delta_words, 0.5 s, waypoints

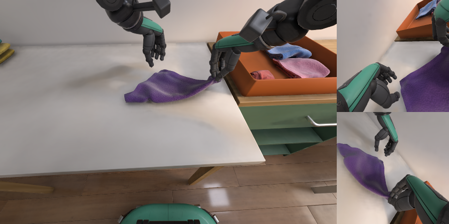R 145 225 302, -1 100 2, -47 -3 88, 0, tips 15 39 124, 17 56 125, 4 52 126, -13 48 122, -27 50 109. L -43 221 386, 3 100 3, -46 4 -89, 35, tips 13 -21 123, 24 -71 127, 3 -71 127, -12 -68 121, -28 -73 109. Base. Head 0 32. Camera 1087, 0 80 59, 100 0 0

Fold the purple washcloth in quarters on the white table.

R right 19 near 29 cw 3t505535482i503481492m501489494 L right 1 up 15 near 3 cw 2 open 3t501501501i497498499m501498499r500495500l501498499 B500500500
